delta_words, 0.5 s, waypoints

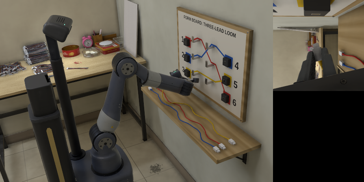R 142 718 1546, -14 17 97, 32 94 -12, 15. Base. Camera 844, -4 45 89, 100 9 0

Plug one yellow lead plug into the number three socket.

R right 25 up 3 near 9 tipaway 7 cw 11 tipleft 16 close 15 B500500500
